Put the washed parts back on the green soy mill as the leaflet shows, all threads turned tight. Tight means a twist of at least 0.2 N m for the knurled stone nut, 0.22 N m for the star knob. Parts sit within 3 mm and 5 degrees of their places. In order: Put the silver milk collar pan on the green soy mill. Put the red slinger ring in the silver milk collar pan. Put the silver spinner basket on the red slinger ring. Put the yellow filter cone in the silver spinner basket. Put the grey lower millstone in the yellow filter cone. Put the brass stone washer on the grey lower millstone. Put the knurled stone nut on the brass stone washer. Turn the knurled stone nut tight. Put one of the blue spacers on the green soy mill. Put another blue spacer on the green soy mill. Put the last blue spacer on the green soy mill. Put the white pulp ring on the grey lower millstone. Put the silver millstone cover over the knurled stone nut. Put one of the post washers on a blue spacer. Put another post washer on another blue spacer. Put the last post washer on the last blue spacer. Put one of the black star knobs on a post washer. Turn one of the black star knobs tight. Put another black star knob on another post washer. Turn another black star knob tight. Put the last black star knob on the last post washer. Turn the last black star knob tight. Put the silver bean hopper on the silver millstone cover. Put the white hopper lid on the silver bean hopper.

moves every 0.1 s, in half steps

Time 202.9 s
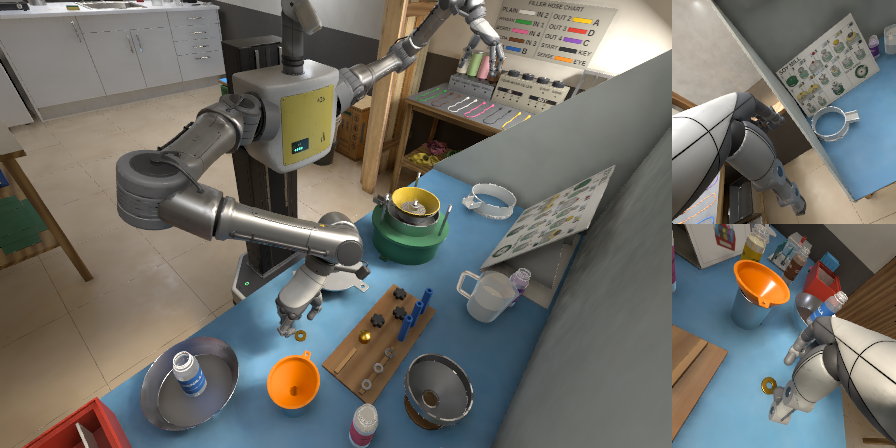C540 R493660346501600500428500430020t515524622i518574623m506547579r489543570e433578354 L628568547500600500426500567104t509510633i525388635m507387635r489387631e574577617

Ri500502500r500500501
Rm500500501r500500501
hold
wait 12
R498502500
R496510500
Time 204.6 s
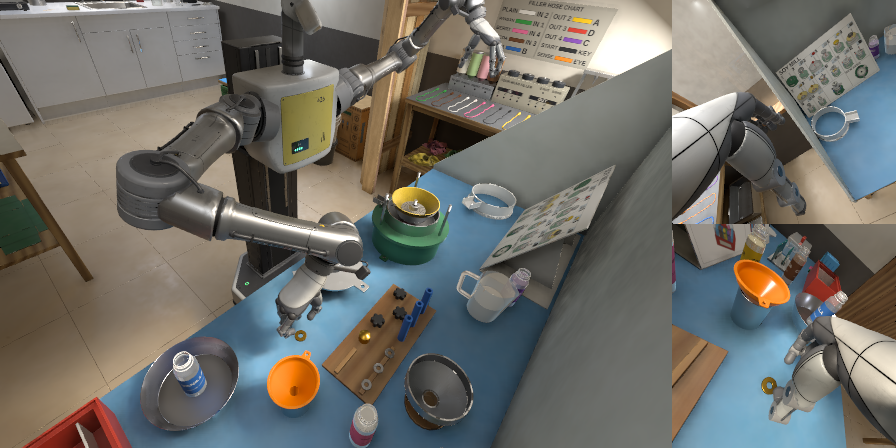C540 R493660346501600500428500430022t515524622i517577623m506547580r489543571e433578354 L628568547500600500426500567104t509510633i525388635m507387635r489387631e574577617

R496520502502500500500
R496530502
R498532500
R498530500
R498528502
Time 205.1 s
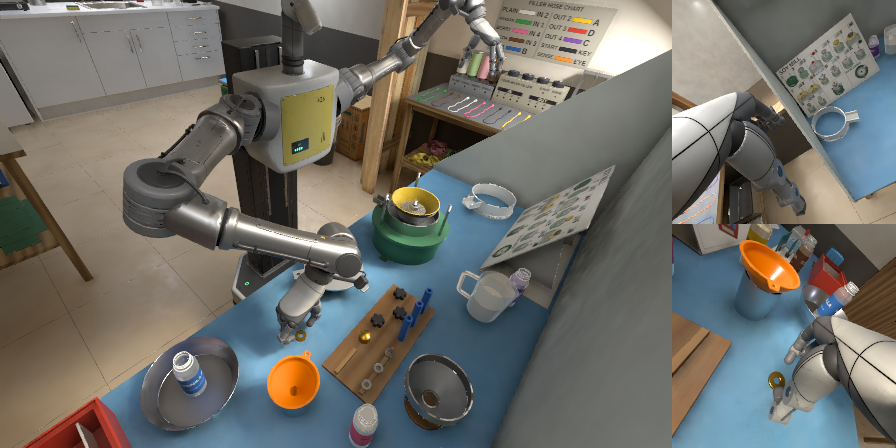C540 R493668346500600501428501430022t515524622i517577623m506547580r489543571e434582354 L628568547500600500426500567104t509510633i525388635m507387635r489387631e574577617

R498520502
R498512500
R498506500
hold
R498500500
Rt500502500i500499500
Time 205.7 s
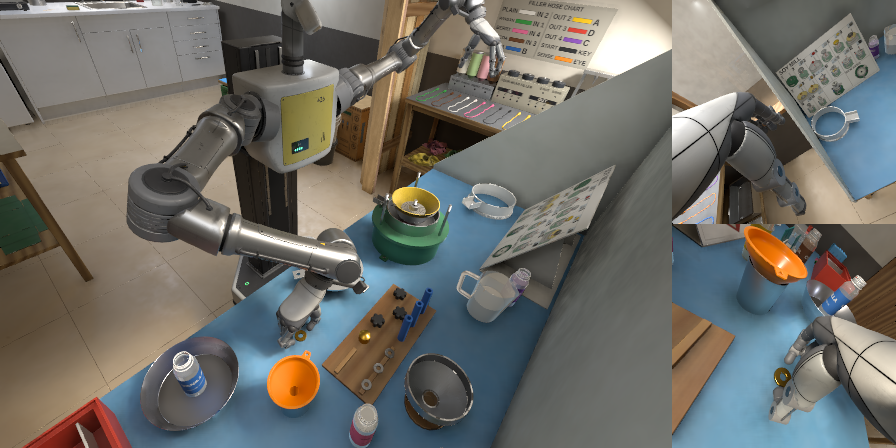C540 R493671346500600500428501430022t515524622i517577623m506547580r489543571e435584354 L628568547500600500426500567104t509510633i525388635m507387635r489387631e574577617

Rt501505500i500496501
Rt500502500i500499501
R498500502t500503500i500497500m500500499r500500499
Rt500506499i501494498m500500496r500500497
Rt500506499r500500497
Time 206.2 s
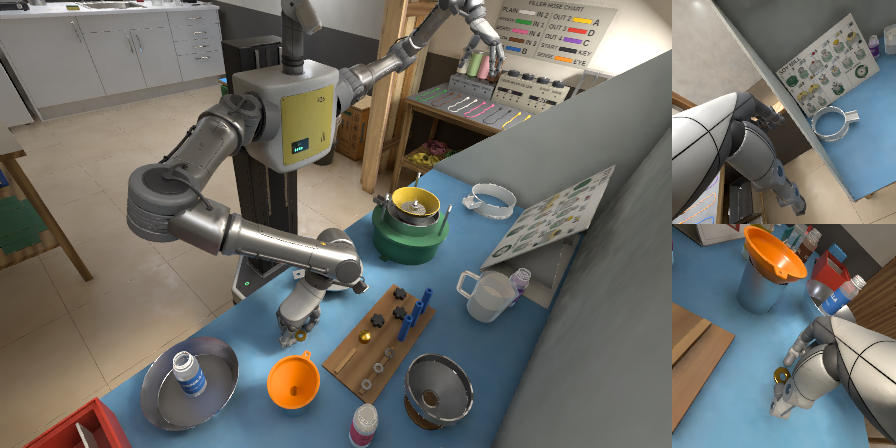C540 R493671346500600500428501430013t516530622i518571622m507547577r489544570e435584354 L628568547500600500426500567104t509510633i525388635m507387635r489387631e574577617

Rt500504499m500500497r500500497
Rt500504499i500496500m500500497r500500497
Rt500504499m500500497r500500497
Rt500503500m500500497r500500497
Rt500504500i501496499m500500497r500501497
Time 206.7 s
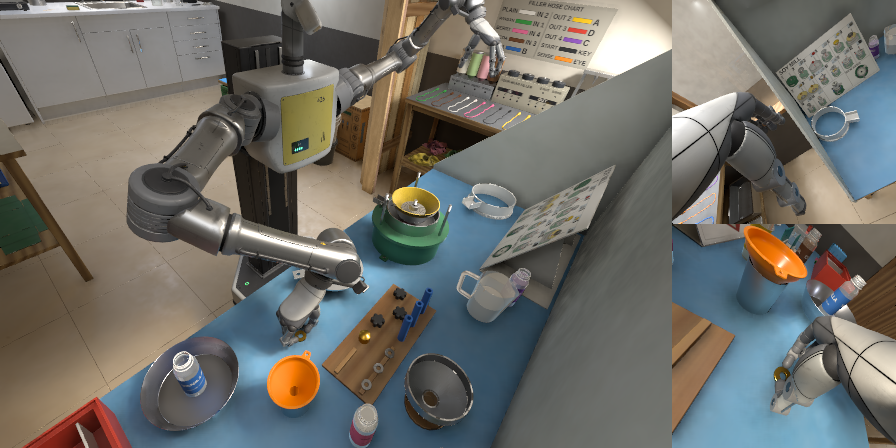C540 R493671346500600500428501430009t517533621i518569623m507547573r489544565e435584354 L628568547500600500426500567104t509510633i525388635m507387635r489387631e574577617

Rm500500497r500501497
Rt500505499i501495499m500500497r500501497
Rt500505499m500501498
Rt500505499m500501498r500501498
Rt500505499m500501498
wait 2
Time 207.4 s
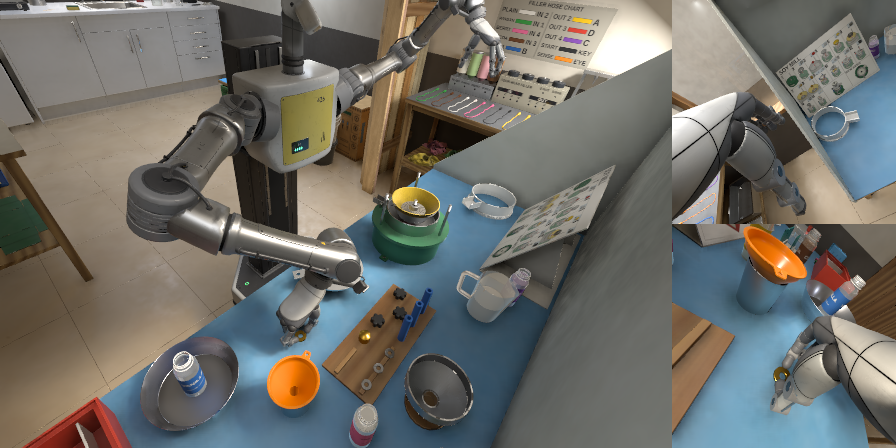C540 R493671346500600500428501430009t517533622i518569623m507548568r489546560e435584354 L628568547500600500426500567104t509510633i525388635m507387635r489387631e574577617

R498500500
R498498500
R498496500
R498492500t501506499i501494498r499501500
R498488500
R498484500
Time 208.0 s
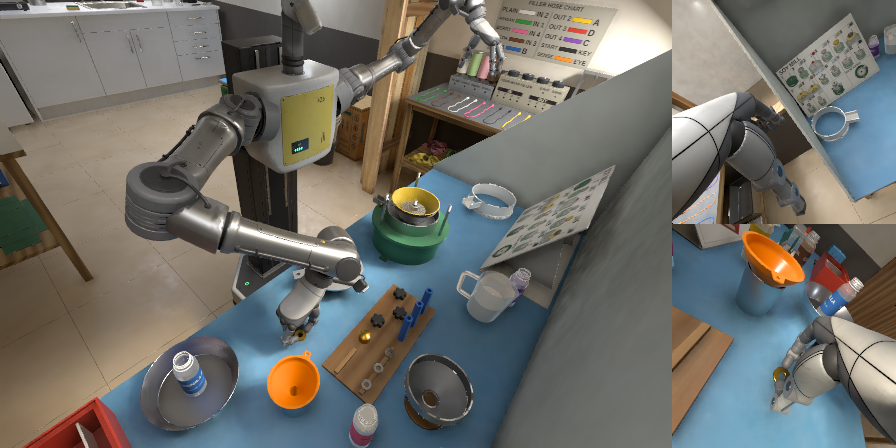C540 R493669346500600500428501430009t517533623i519569624m507548568r489546560e434583354 L628568547500600500426500567104t509510633i525388635m507387635r489387631e574577617

R498480502
R498474502
R498470500
R498468500500500502500
R498472500
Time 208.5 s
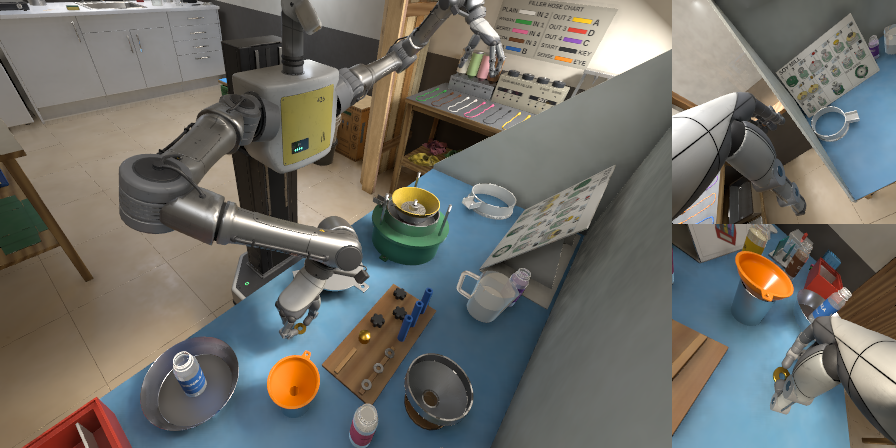C540 R493662346500600500428500430009t517533623i519569624m507548568r488547560e433580354 L628568547500600500426500567104t509510633i525388635m507387635r489387631e574577617

R498480500
R498490500
R498496500
hold
hold
R502476504500502498500
